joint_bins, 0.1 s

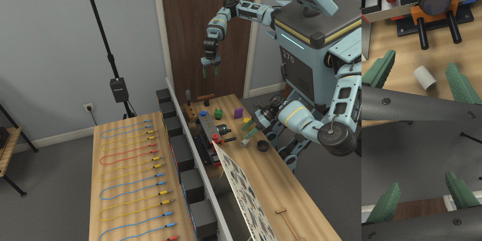R joints 123 64 -123 114 -94 68 -45, 425 -344 124, 0 0 -100, 100 7 0, 69. L joints 80 48 -101 133 2 -85 -108, 431 176 94, 75 0 -66, -28 -91 -32, 77. Torso joints 452. Base. Camera 857 885 937, -12 -73 -68, -97 24 -9

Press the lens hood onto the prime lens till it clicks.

128 128 128 128 128 128 128 160 132 133 133 128 162 133 121 179 128 128 128 128
